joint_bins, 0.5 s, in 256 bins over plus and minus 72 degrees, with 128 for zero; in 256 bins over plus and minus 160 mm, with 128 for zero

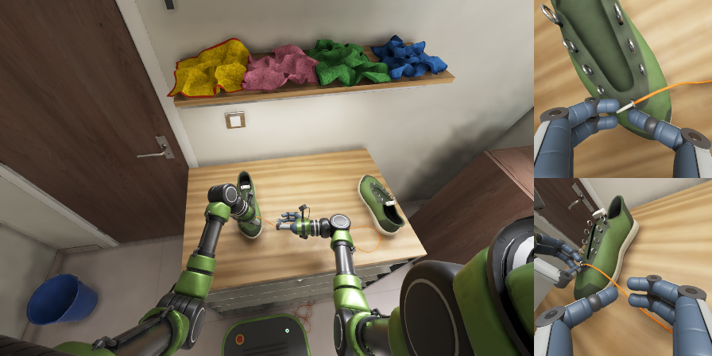R joints 17 -4 80 82 -95 25, 506 -125 955, 61 61 -50, 46 -79 -41, 11, tips 0 -15 130, 12 13 130, -12 13 130. L joints -19 11 87 33 -94 77, 525 17 951, 25 3 -97, -51 -84 -15, 10, tips 0 14 129, 12 -13 131, -12 -13 131. Torso joints 790. Base. Camera 105 -12 1787, 59 -9 -80, -15 -99 0

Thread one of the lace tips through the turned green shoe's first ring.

128 128 128 128 128 128 21 128 128 128 128 128 128 128 128 128 128 128 128 128 128 128 0 128 123 128 128 132 128 128 132 128 128 128 128 128
